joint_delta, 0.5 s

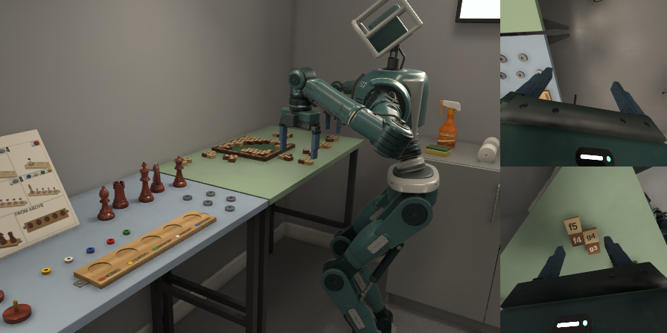R joints 95 105 -103 106 -94 82 135, 286 -550 858, 1 0 -100, -72 69 -1, 73. L joints 119 102 -93 125 -80 114 -95, 266 439 1013, 0 1 -100, -86 50 0, 110. Torso joints 343. Base. Camera 23 1690 1373, 28 -91 -31, -95 -30 2

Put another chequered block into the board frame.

R480492473493494453498500 B500500500
